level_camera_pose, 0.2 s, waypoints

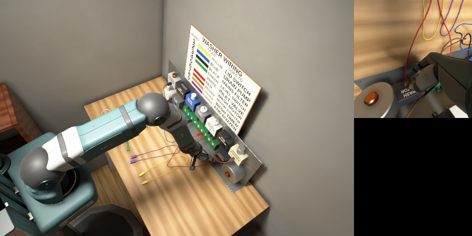R 242 1054 534, 89 46 -8, -35 77 53, 11, tips 15 29 124, 15 65 125, 6 44 71. Base. Camera 1134, 6 80 59, 100 -7 0
R560763383589546492465577553011t500500500i500500500m500500500 B500500500

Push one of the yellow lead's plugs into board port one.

R534754368588546487471573562011t500499500i500501500m500500502
